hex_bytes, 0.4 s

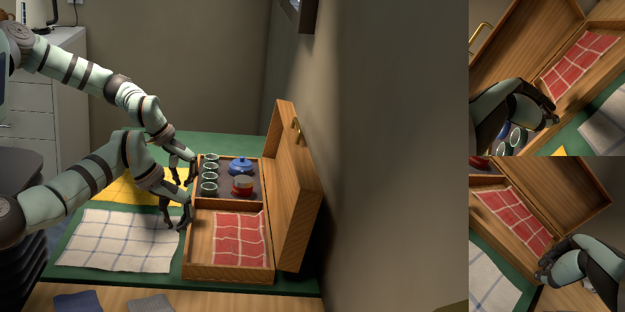R -84 594 976, 0 100 0, 100 0 1, 6, tips 13 30 104, 18 49 105, 4 49 105. L -86 592 1181, 0 100 0, -100 0 0, 6, tips 13 -30 105, 18 -49 105, 3 -49 105. Base. Camera 1483, 3 40 92, 100 -8 0

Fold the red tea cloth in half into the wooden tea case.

7FE8B8831800800800AE17F977E80180187480E80087C8057F47518478008008009F17FF8997F980075F7FA800761800800800800
